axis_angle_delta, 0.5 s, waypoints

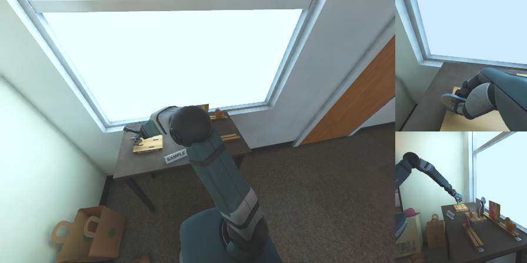R 597 405 71, -1 61 -80, 98 -16 -14, 0, tips 15 37 124, 24 50 125, 6 55 125. Camera 19 156 664, 69 -15 -71, -21 -98 0

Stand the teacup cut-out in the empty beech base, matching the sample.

position: 0.0 -2.3 1.6; rotation: -0.33 0.04 -0.94 1.1; gripper: 0.0; thumb: 0.2 0.7 -0.2; index: -0.2 -0.5 -0.2; middle: 0.0 -0.2 -0.1
